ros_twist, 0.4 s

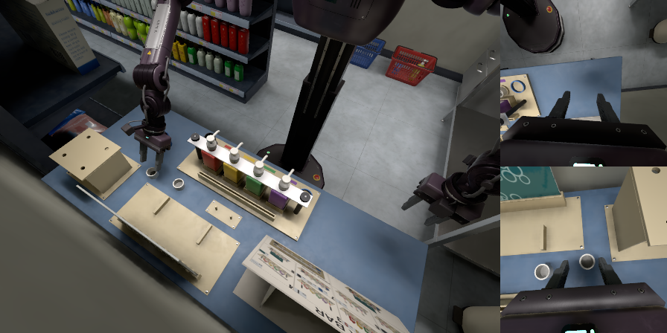R 628 -338 63, 50 0 -87, 0 -100 0, 56. L 404 431 185, 0 0 -100, 20 98 0, 51. Base. Camera 824 150 719, -48 -25 -84, -53 85 4

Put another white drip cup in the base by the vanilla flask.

right_twist: {linear: {x: 0.018, y: -0.007, z: -0.043}, angular: {x: 0.00, y: 0.00, z: 0.00}}
right_gripper: {position: 0.056}
left_twist: {linear: {x: -0.001, y: 0.000, z: 0.000}, angular: {x: 0.00, y: 0.00, z: 0.00}}
left_gripper: {position: 0.051}
cmd_vel: {linear: {x: 0.000, y: 0.000}, angular: {z: 0.000}}
